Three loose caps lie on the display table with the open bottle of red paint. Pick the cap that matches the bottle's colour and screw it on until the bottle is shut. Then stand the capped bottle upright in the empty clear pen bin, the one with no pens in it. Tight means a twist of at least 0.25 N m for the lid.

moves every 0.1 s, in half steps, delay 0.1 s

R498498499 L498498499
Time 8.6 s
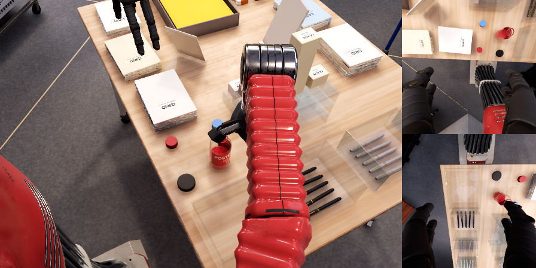C554 R524644341500600500454500589126t518426647i518574647m482574647r482426647e513598261 L462624417500600499546500411126t518574647i518426647m482426647r482574647e384580436

R497500501501500498500t500504500i500496500m500496500r500504500 L499502497500496500500t500496500i500504500m500504500r500496500
R495502502t500507500i500493500m500493500r500507500 L501508496500492500500t500493500i500507500m500507500r500493500
R489508506504498495500t500510500i500490500m500490500r500510500 L502520494500482500500t500490500i500510500m500510500r500490500
R484514509507496492500t500510500i500490500m500490500r500510500 L506534491500472500500t500489500i500510500m500510500r500489500
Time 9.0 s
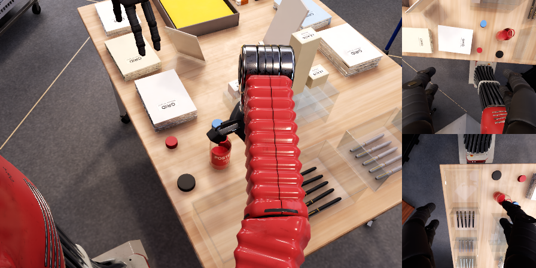C554 R523645341501600500453500589121t518432647i518568647m482568647r482432647e513598261 L463626417500600499550499414121t518569647i518431647m482431647r482569647e384580436

R480520513509496488500t500509500i500490500m500490500r500510500 L506542490500466500500t500491500i500511500m500511500r500489500
R476524516510496485500t500507500i500490500m500490500r500510500 L509544488500466500500t500493500i500511500m500511500r500489500
R473530519512494486500t500505500i500496500m500496500r500504500 L509546488501464498500t500495500i500511500m500511500r500489500
R472530521513494484500t500505500i500496500m500496500r500504500 L508548490501464498500t500495500i500511500m500511500r500489500e507500499
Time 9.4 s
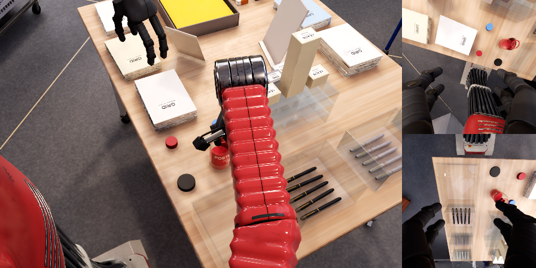C554 R519650345510599508450498587097t518443647i518556647m482556647r482444647e513599259 L465635415500600499570500428097t518557647i518445647m482445647r482555647e386582437

R472532521513494484500t500498500i500495500m500495500r500505500 L509546488500462500500t500494500i500511500m500511500r500489500
R470530520513494484500t500507501i500480500m500480500r500520500 L507544488500464500500t500493500i500511500m500511500r500489500
R470532520513494484500t500499500i500499500m500499500r500501500 L509548488500464500500t500492500i500510500m500510500r500490500
R470532520511494483500t500503499e500502511 L508546490501464498500t500491500i500505500m500505500r500495500
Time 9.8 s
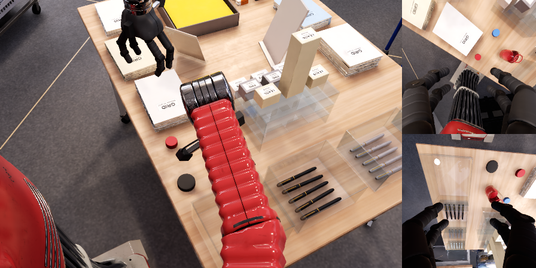C554 R514657350522596518446497584083t518447648i518545647m482545647r482455647e514601258 L467646413500600500587500450076t518550647i518457647m482457647r482542647e388582437

R472532521511494483500t500499499 L508546490501462498500t500491500i500504500m500504500r500496500e516522509
R472530521512494481500 L509546488501462498500t500491500e520526510
R470534520512494481500 L509548488500462500500t500499500i500508499m500508499r500492499
R471530523511494483500 L509546488500464500500t500491498i500519496m500519496r500481496
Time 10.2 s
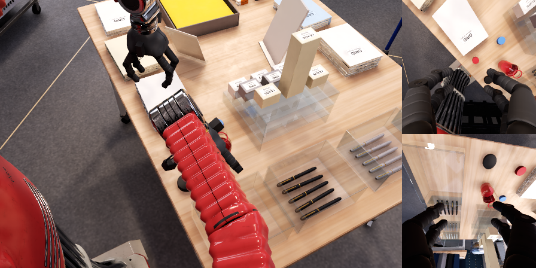C554 R508665355533590527442497581090t518447647i518552647m482552647r482448647e514602261 L469657411500600500597500477061t518539647i518462647m482462647r482538647e392586438

R470532520511496483500 L507546488500464500500t500498500i500499500m500499500r500501500
R470532520512496481500 L509546488499464497500i500495501m500495501r500506501e519524507
R472534521512494481500 L509546488501464498500i500490502m500490502e520530508
R474534522511494483500 L508548490500462500500t500501500e523522503
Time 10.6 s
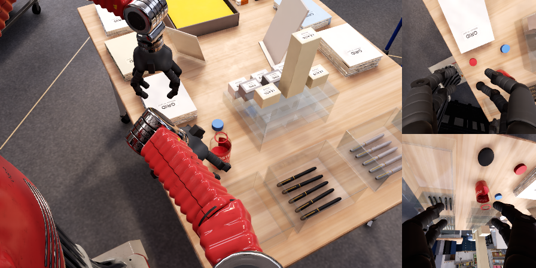C554 R503672360544583535439498579090t518447647i518553647m482553647r482447647e514605267 L471667408500600500600500504055t518536647i518466647m482466647r482534647e397589438

R478536522510496485500 L509546488500464500500
R483536521510498485500 L509544488500464500500
R489538522510498485500 L507546488501462498500e524532505
R496540522510498487500 L509546488501464498500
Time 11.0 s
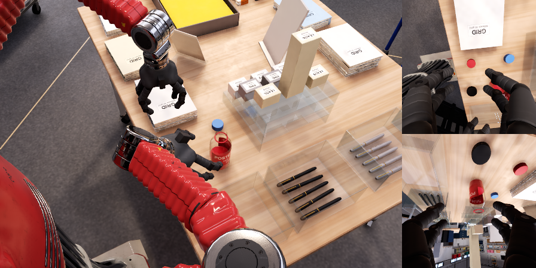C554 R499680365552574543437500577090t518447647i518553647m482553647r482447647e514611275 L473678406499600500595501531057t518537647i518464647m482464647r482537647e402593438

R501544524509500488500 L509548488498464499500
R506544524509500488500e497534529 L509546488500464500500
R506542522509500488500 L508548490501464498500e522526500
R504542521508500490500 L507552492501468498500e519540506
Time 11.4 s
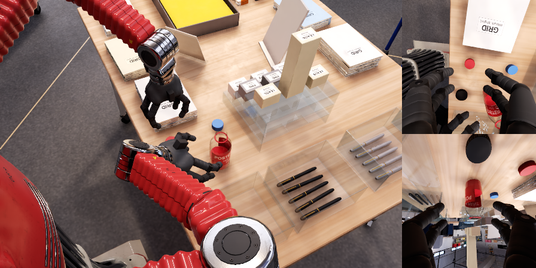C554 R500690370558566548436500577090t518447647i518553647m482553647r482447647e513618282 L476689404500600500583500556057t518537647i518464647m482464647r482537647e407598439

R505538519507500492500 L505558493500476500500e519544506
R504532517506500491500 L502566494500486500500e521540502
R504524512505500493500 L501560496e517532500
R501512509 L498542499e511520500
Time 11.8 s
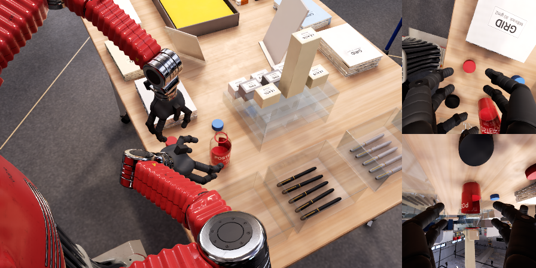C554 R501698375562560551436500577090t518447647i518553647m482553647r482447647e512625287 L477702403499600500574500568057t518537647i518464647m482464647r482537647e412607439

R499506502501500498500 L498520499
R498500499501500498500 L498506499
L498500499
hold
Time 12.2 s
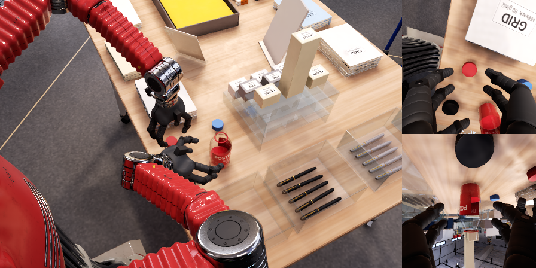C554 R501699376563559551436500577090t518447647i518553647m482553647r482447647e511628289 L477707403500600500574500568057t518537647i518464647m482464647r482537647e414610439

hold
hold
hold
R499494497 L498494499
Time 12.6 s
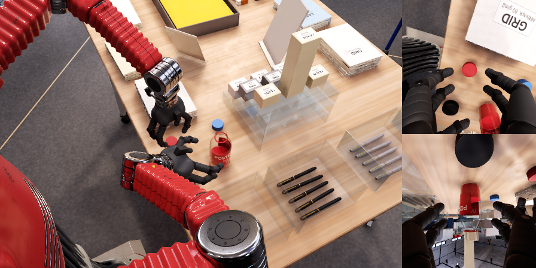C554 R501699376563559551436500577090t518447647i518553647m482553647r482447647e511628289 L477707403500600500574500567057t518537647i518464647m482464647r482537647e414610439

hold
hold
hold
R502504505t500504500i500499500m500499500r500501500 L498504499t500498500i500502500m500502500r500498500
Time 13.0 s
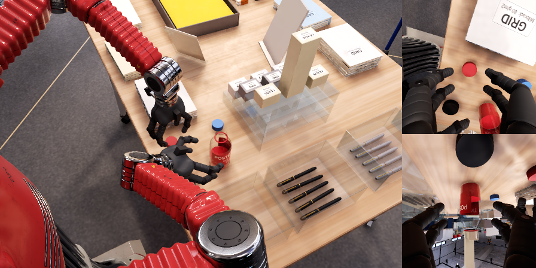C554 R501699375562559551436500577090t518447647i518553647m482553647r482447647e512627289 L477706403500600500574500567057t518537647i518464647m482464647r482537647e414609439

R508510512t500503500i500501500m500501500r500499500 L498512499i500501500m500501500r500499500
R514516519t500508500i500492500m500492500r500508500 L497522501t500493499i500510498m500510498r500490498e500528506
R520520525t500501500i500500499m500500499r500500499 L497530501t500499500i500502500m500502500r500499500e499538508
R524520527i500497500m500497500r500503500 L497530501t500499500i500501500m500501500r500499500e500530506
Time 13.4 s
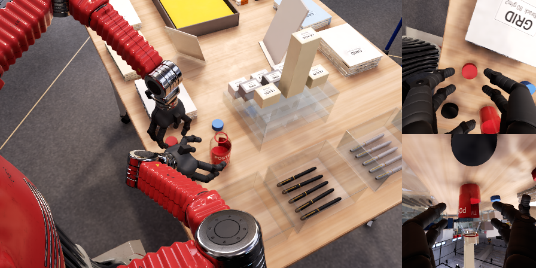C554 R504702378563559551437500577082t518452647i518550647m482550647r482450647e511629290 L477710403500600500574500567049t518533646i518468646m482468646r482532646e414612439

R527518524502498501500t500506500i500490500m500490500r500510500 L497526501t500500501i500499501m500499501r500501501
R528514522t500498500i500499500m500499500r500501500 L498522499t500499500r500499500
R528516522t500502500i500495500m500495500r500505500 L496524499
R522512520t500496500i500505500m500505500r500495500 L500518500
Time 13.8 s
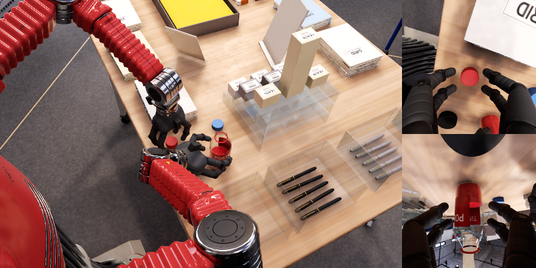C554 R509706383562559552436500577074t518455647i518544647m482544647r482456647e510632291 L476716403500600500574500568049t518533647i518468647m482468647r482533647e415618440

R516506513 L500512500
R507500505
hold
hold
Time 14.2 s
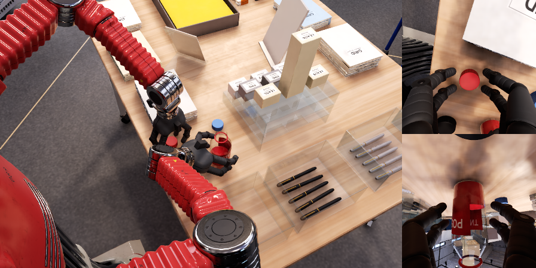C554 R513708386562559552436500577082t518451647i518549647m482549647r482451647e510634292 L476719403500600500574500567048t518532646i518468647m482468647r482532646e416619440

R498498499t500504500i500497500m500497500r500503500 Lt500497500i500504500m500504500r500497500
Rt500508500i500493500m500493500r500507500 Lt500495500i500505500m500505500r500495500
Rt500511500i500490500m500490500r500510500 Li500505500m500505500
Rt500509500i500489500m500489500r500511500 Lt500495500i500505500m500505500r500495500
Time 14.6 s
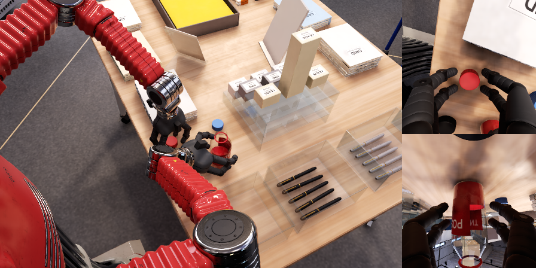C554 R513708386562559552436500577076t518454647i518546647m482546647r482454647e510634292 L476719403500600500574500567043t518530647i518471647m482471647r482530646e416619440

Rt500509500i500488500m500488500r500512500 Lt500495500i500505500m500505500r500495500
Rt500509500i500488500m500488500r500512500 Lt500495500i500505500m500505500r500495500
Rt500504500i500497500m500497500r500503500 Lt500495500i500505500m500505500r500495500
Rt500509498i500486497m500488497r500512497 Lt500495500i500505500m500505500r500495500
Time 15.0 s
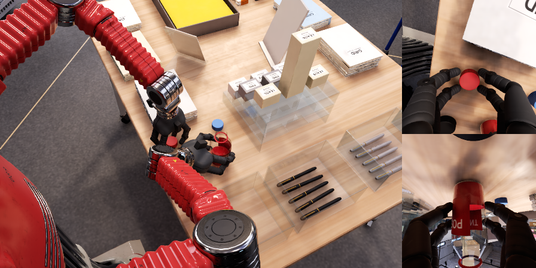C554 R513708386562559552436500577054t518465647i518535647m482534647r482466647e510634292 L476719403500600500574500567030t518523646i518477647m482477647r482524646e416619440

Rt500519495i500472492m500474492r500526492 L498498499t500495500i500505500m500505500r500495500
Rt500526492i500462486m500464487r500536487 Lt500495500i500506500m500505500r500495500
Lt500495500i500506500m500506500r500495500
Rt500525492m500466488r500534488 Lt500500501i500506500m500506500r500495500
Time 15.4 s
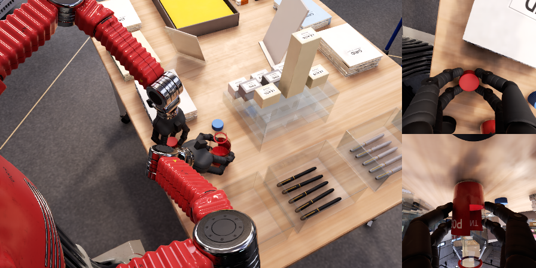C554 R513708386562559552436500577052t519466647i518534647m482532646r482468646e510634292 L476719403500600500574500567020t518518647i518482647m482482647r482519646e415619440

Ri500464487 Lt500495498i500508497m500507497r500494498
Lt500486494i500521491m500520491r500480492
Lt500477489i500530483m500530484r500470484
Lt500482492i500524488m500523489r500475488
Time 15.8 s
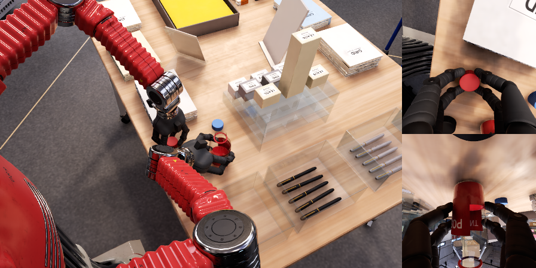C554 R513708386562559552436500577051t519467646i518534646m482532646r482468646e510634292 L476719403500600500574500568014t519516646i518485646m482486646r482517646e415619440

L498492499t499484493
R498496499500500500500 L498482499m500520490r500479490
R498496499497500501500 L498466499500498500500
R500496500497500503500 L501448498500496500500
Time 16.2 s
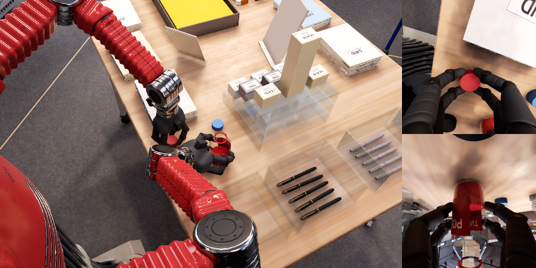C554 R513708386562559552436500577051t519467646i518534646m482532646r482468646e510634292 L476717403500600500574500568013t520515646i518486646m482488645r482515645e415619440

L501430498500490500500
R498496499499500502500 L503416497500478500500
L506406496500470500500e486450497
L509398493500464500500e490446492
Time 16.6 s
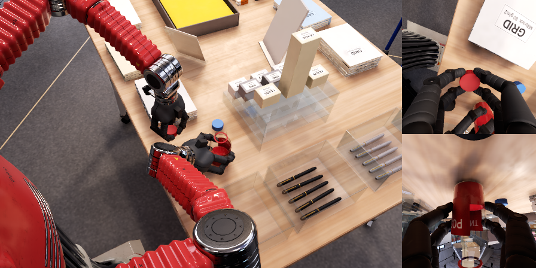C554 R513708387561561551436500577051t519467646i518534646m482532646r482468646e510633292 L477704403500600500568500574013t520515646i518486646m482488645r482515645e412612441

R498496499 L512400492500460500500e493454491
L514406491500456500500t498482491i501526486m501523488r501476488e499456487
L527422487500450500500t498479490i501529484m501526486r501473486e512462481
L540446480500444500500t498477488i501532482m501529484r501470484e533472472
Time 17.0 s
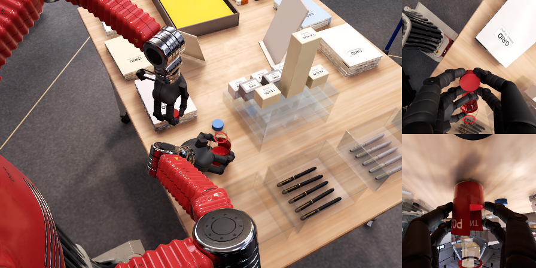C554 R513708387561561551436500577051t519467646i518534646m482532646r482468646e510633292 L480682401501600500539500592012t520515646i518486646m482488645r482515645e410602439

L554470472500440500500i501532482m501529484r501470484e549480464
L566486468500436500500i501532482m501529484r501470484e561486455
L572492466498430499500i501532482m501529484r501470484e565490451
L572494464498428499500e564494448
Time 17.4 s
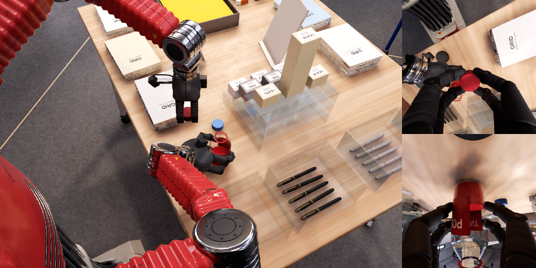C554 R513708387561561551436500577051t519467646i518534646m482532646r482468646e510633292 L491676396500600500500500600012t520514645i518486646m482488645r482514645e420597431

L570494465501432498500e562500447
L567496467501434498500e558504446
L557496471501444498500t498478489i501532482m501529484r501470484
L540498480500458500500i501532482m501529484r501470484
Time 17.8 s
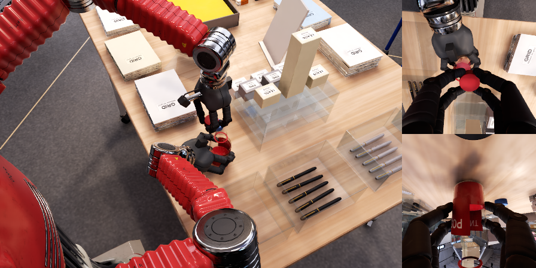C554 R513708387561561551436500577051t519467646i518534646m482532646r482468646e510633292 L508676388500600500446500584012t520514645i518486646m482488645r482514645e433596419

L524498488501476498500i501532482m501529484r501470484
L509502495501490498500t498481490i501529484m501525486r501473486
Lt498485493i502523489m502519491r502479491
L498500499i502523489m502519491r502479491
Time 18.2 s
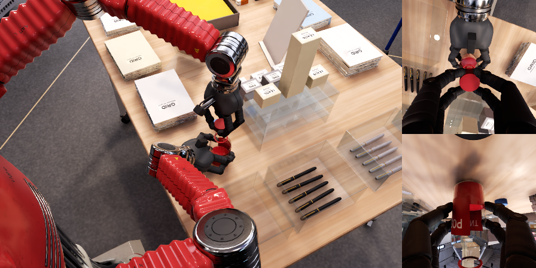C554 R513708387561561551436500577051t519467646i518534646m482532646r482468646e510633292 L513676386500600500434500575012t520514645i518486646m482488645r482514645e438597414

Li502523489m502519491r502479491
Li502523489m502519491r502479491
Li502523489m502519491r502479490
Li502523489m502519491r502479490
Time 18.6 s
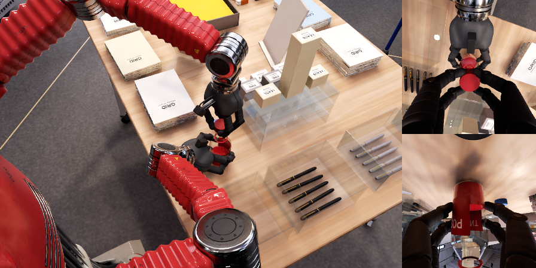C554 R513708387561561551436500577051t519467646i518534646m482532646r482468646e510633292 L513676386500600500434500575012t520514646i518486646m482488645r482515645e439597414

Li502523489m502519491r502479490
L498500499i502523489m502519491r502479490
L498506499i502523489m502519491r502479490
L498512499498500499500i502523489m502519491r502479490
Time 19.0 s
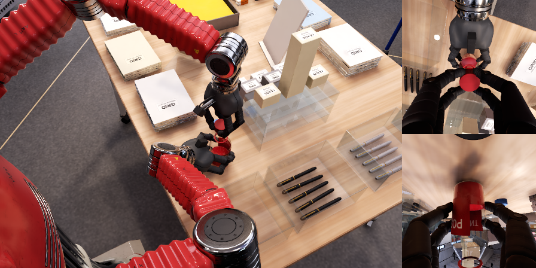C554 R513708387561561551436500577051t519467646i518534646m482532646r482468646e510633292 L513677387500600500434500575012t520514646i518486646m482488645r482515645e439597414

L498518499i502523488m502519491r502479490
L500518500i502523488m502519491r502479490
L498518499i502523488m502519491r502479490
L498516499i503523488m503519491r503479490
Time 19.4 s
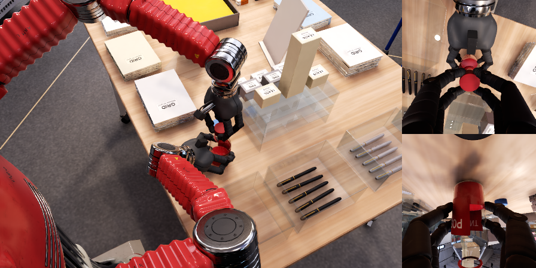C554 R513708387561561551436500577051t519467646i518534646m482532646r482468646e510633292 L513681387500600499434501575012t520514646i518486646m482488645r482515645e439600415

L498512499t497484493i503523489m503519491r503479490
L498506499i503523489m503519492r503479491
Lt497482491i503527486m503522489r503476488
Lt498479489i503530484m503526486r503473486
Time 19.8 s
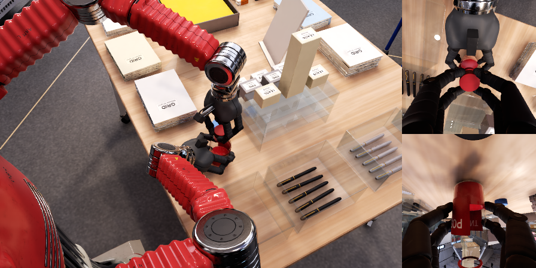C554 R513708387561561551436500577051t519467646i518534646m482532646r482468646e510633292 L513684387501600500434501575013t519515646i518486646m482487646r482514645e439601415

Lt498484493i503523489m503520491r503479491
Li503523489m503519491r503479491
Li503523489m503519491r503479491
Li503523489m503520491r503479491
L498500499i503523489m503519491r503479490
L498502499t498484492i503523489m503519491r503479490
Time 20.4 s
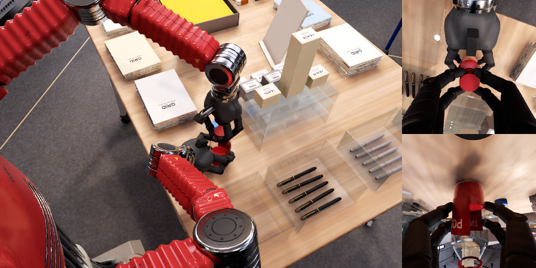C554 R513708387561561551436500577051t519467646i518534646m482532646r482468646e510633292 L513684387500600499434501575013t519515646i518486646m482487646r482514645e440601415

L498506499500506500500i503523489m503519491r503479490
L499508497500516500500i503523489m503519491r503479490
L499504497500546500500i503523489m503520491r503479491
L498502499500576500500t498483492i503525488m503521490r503478489
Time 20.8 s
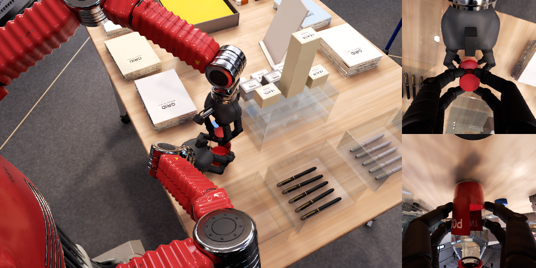C554 R513708387561561551436500577051t519467646i518534646m482532646r482468646e510633292 L514686387500600499438501578013t519514645i518486646m482487646r482514645e440602415

L498502499500596500500t498481490i503528485m503524487r503474487
L496502499500604500500t498479489i503531483m503528485r503471485
L498502499500608500500t498478489i503532482m503529484r503470484
L498502499500610500500i503532482m503529484r503470484
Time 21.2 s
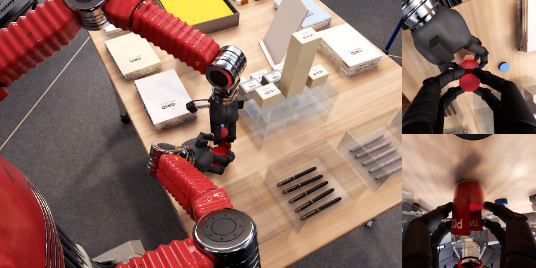C554 R513708387561561551436500577051t519467646i518534646m482532646r482468646e510633292 L513686387500600499497501600012t519514645i518486646m482487646r482514645e440606417

L498502499500608500500i503533482m503529484r503470484
L498502499500606500500i503533482m503529484r503470484e501510503
L498502499500608500500i503533482m503529484r503470484
L499502497501608498500i503533482m503529484r503470484
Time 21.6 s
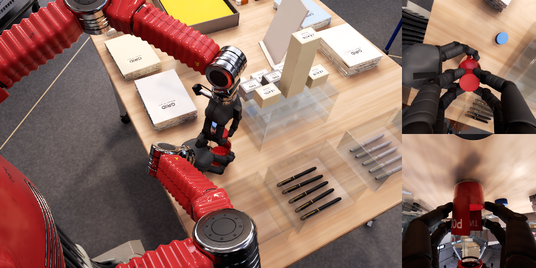C554 R513708387561561551436500577051t519467646i518534646m482532646r482468646e510633292 L513686387500600499569501572012t519514645i518486646m482487646r482514645e440609418

L498502499501608498500i503533482m503529484r503470484
L498502499500610500500t497478489i503533482m503529484r503470484
L498502499500608500500i503533482m504529484r503470484
L499502497500608500500i503533482m504529484r504470484
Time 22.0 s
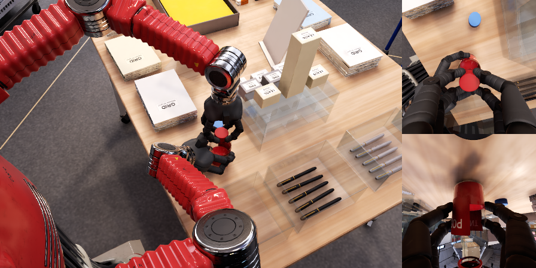C554 R513708387561561551436500577051t519467646i518534646m482532646r482468646e510633292 L513686387500600499600500501012t519514645i518486646m482487646r482514645e439612419

L499502497500608500500i503533482m504529484r504470484
L501502498501608498500i504533482m504529484r504470484
L499502497501610498500i504533482m504529484r504470484e499508504
L498502499500608500500i504533481m504529484r504471484
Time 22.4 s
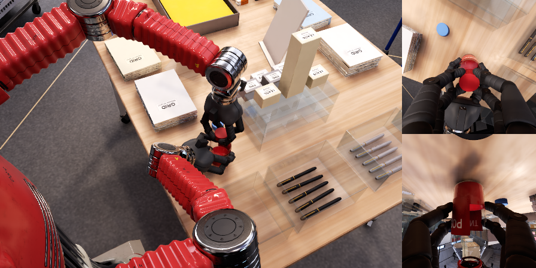C554 R513708386561561551436500577051t519467646i518534646m482532646r482468646e510633292 L513686387500600500571500430012t519514645i518486646m482487646r482514645e439615420

L499502497500608500500i504533481m504529484r504471484
L501502498500606500500i504533481m504529484r504471484
L499502497500610500500i504533481m504529484r504471484
L499502497500606500500i504533481m504529484r504471484
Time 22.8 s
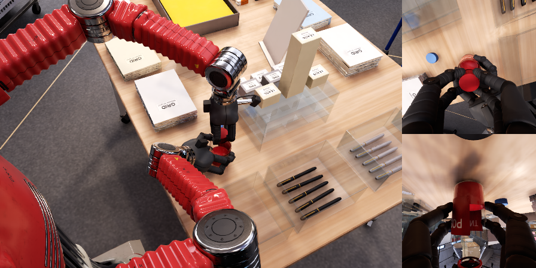C554 R513708386561561551436500577051t519467646i518534646m482532646r482468646e510633292 L513686387500600500510500401012t519514645i518486646m482487646r482514645e439617420

L499502497498598499500i504533481m504529484r504471484e499506502
L499502497498586499500i504533481m504529484r504470484
L499500497501574498500i504533481m504529484r504470484
L499500497501562498500i504533481m504529484r504470484
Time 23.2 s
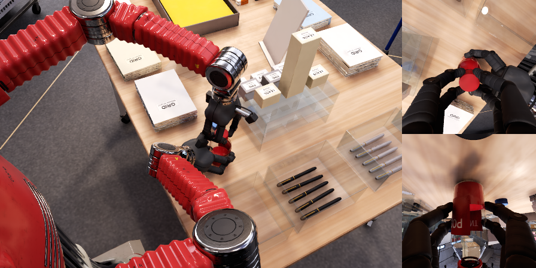C554 R513708386561561551436500577051t519467646i518534646m482532646r482468646e510633292 L513686387500600499441499419012t519514645i518486646m482487645r482514645e439618420

L499500497500548500500t497479489i504533481m504529484r504470484
L497500497498538499500i504533481m504529484r504470484
Ri501463486m501467488r501534488 L497500497498524499500i504533481m504528484r504470483
Ri501463486m501467488r501534488 Li504533481m504527484r504470483
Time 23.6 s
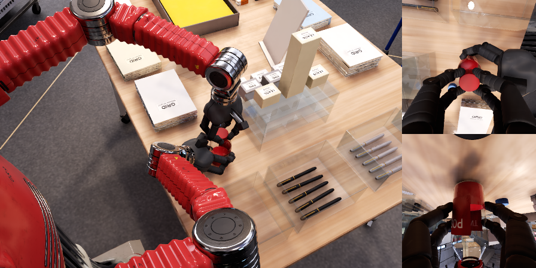C554 R513708386561561550437500578051t519467646i518534647m482532646r482468646e510633292 L513686387500600500413500451011t520513645i518486646m482488645r482514645e439619421

Ri501463486m501467488r501533488 Li504533481m504527485r504470483
Ri501463486m501467488r501533488 Li504534480m504527484r504470483
Rt499519495i501471491m501474492r501526492 Li504534480m505527484r504470483
Rt500506499i500490499m500491499r500509499 Li504534480m505527484r505470483
Rt500499500i500501500m500501500r500500501 Li505533480m505527484r505470483
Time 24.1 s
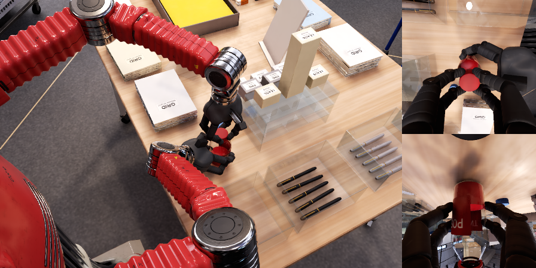C554 R513708386562561549438500578052t519467646i518534647m482532646r482468646e510633292 L513686387500600500412500453011t520513645i518486646m482489645r482514645e439619421

Li505533480m505527484r505470483
Rm500501500r500501500 Li505533481m505527484r505470483
Rt499500500i500501500m500501500r500501499 Li505532481m505528484r505470483
R500498500500498500500t500498500i500503500m500503500r500499499 Li505532481m505528484r505470483
